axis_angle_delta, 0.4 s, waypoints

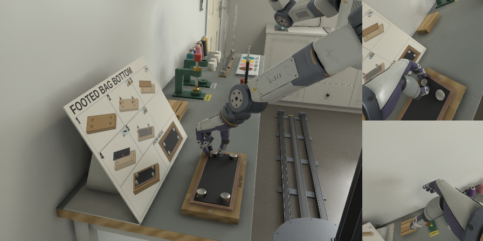R 544 -363 458, 49 66 -57, 75 -65 -11, 96, tips 15 -12 123, 21 106 124, 4 106 125, -13 107 122, -28 104 102. L 524 240 42, 0 0 -100, -74 67 0, 25, tips 15 -27 124, 24 -66 126, 6 -67 126, -10 -40 66, -22 -39 59. Base. Camera 576 1036 515, 5 -90 -43, -100 -6 2

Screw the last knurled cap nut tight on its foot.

right position: 0.0 0.1 0.1; rotation: -0.27 -0.25 0.93 0.1
left position: 0.0 0.2 0.1; rotation: 0.01 -0.01 1.00 22.4; gripper: 2.4; thumb: -0.1 0.0 0.0; index: 0.0 0.0 0.0; middle: 0.0 0.0 0.0; ring: 0.0 0.0 0.0; little: 0.0 0.0 0.0
